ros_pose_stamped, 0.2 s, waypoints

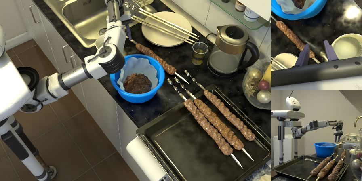R 752 74 131, -1 -41 -91, -86 47 -20, 40. Camera 198 -775 1130, 34 47 -82, 80 -59 -1
pose: {position: {x: 0.7522, y: 0.0744, z: 0.1314}, orientation: {x: 0.481, y: -0.851, z: 0.181, w: 0.109}}
gripper: {position: 0.0400}

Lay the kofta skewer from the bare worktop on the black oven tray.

pose: {position: {x: 0.8006, y: 0.0935, z: 0.1206}, orientation: {x: 0.577, y: -0.766, z: 0.240, w: 0.148}}
